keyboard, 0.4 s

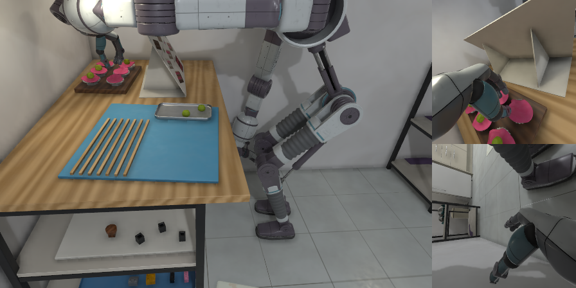R 403 1075 1569, 83 -1 56, 44 62 -65, 119, tips 21 -14 152, 30 130 154, 6 130 155. L -419 375 1194, 7 100 3, -53 7 -85, 31, tips 22 -33 153, 34 -84 154, 9 -84 154. Base. Camera 1306, 2 54 84, 100 -3 0

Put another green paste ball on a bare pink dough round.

L> d16 f2 s90 e5 j1 x1
